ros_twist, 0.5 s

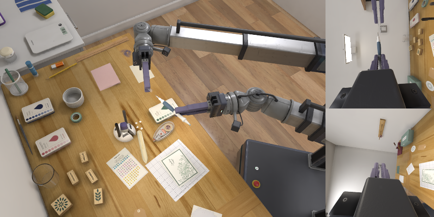R 825 113 372, -33 94 -3, 5 -1 -100, 9. L 708 182 375, 92 40 -2, 1 -5 -100, 8. Camera 677 580 1047, 10 -51 -86, -97 -23 2

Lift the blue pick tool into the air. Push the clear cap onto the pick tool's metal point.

right_twist: {linear: {x: -0.030, y: 0.024, z: 0.007}, angular: {x: 0.00, y: 0.04, z: 0.01}}
right_gripper: {position: 0.000}
left_twist: {linear: {x: -0.006, y: 0.003, z: 0.002}, angular: {x: 0.03, y: 0.01, z: -0.01}}
left_gripper: {position: 0.000}
